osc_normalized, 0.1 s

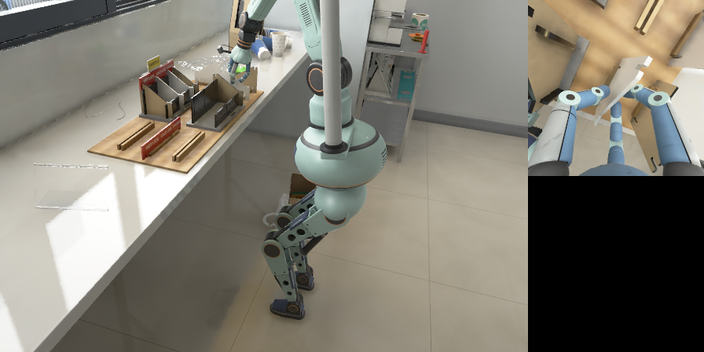R 398 -208 940, 25 0 -97, 1 -100 0, 20, tips 0 -19 146, 15 9 147, -16 9 146. Base. Camera -254 1450 1544, 25 -82 -52, -95 -32 5

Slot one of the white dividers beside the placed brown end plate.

[0.000, 0.000, 0.000, 0.000, 0.000, 0.000, 0.83, 0.000, 0.007, 0.000, -0.007, -0.002, 0.000, 0.007, -0.004, 0.000, 0.000, 0.000, 0.000]
